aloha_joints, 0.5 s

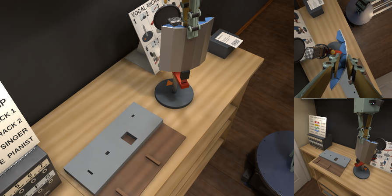R joints -20 29 94 -3 65 168, 719 235 1202, -11 -9 -99, -56 83 -1, 22. Torso joints 179. Base. Camera 639 995 1711, 19 -64 -75, -96 -29 0
[-0.349, 0.503, 1.643, -0.048, 1.128, 2.924, 0.12, 0.179, 0.000, 0.000, 0.000]

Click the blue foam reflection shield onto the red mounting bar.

[-0.349, 0.509, 1.652, -0.049, 1.113, 2.925, 0.00, 0.179, 0.000, 0.000, 0.000]
